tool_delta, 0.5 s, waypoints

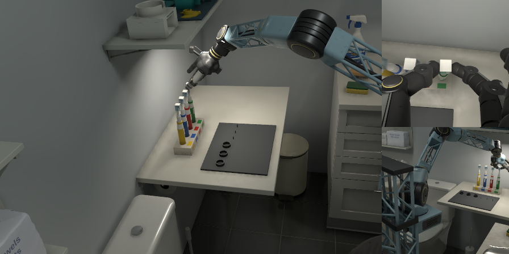R -88 728 1547, -65 74 18, 24 -3 97, 15, tips 0 -20 175, 30 94 176, 0 18 178, -30 94 176. Base. Camera 1800, -6 52 85, 99 12 0

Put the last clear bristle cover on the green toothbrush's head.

R496499505500500500486t500505498i500500500m500492498r500501500 B500500500
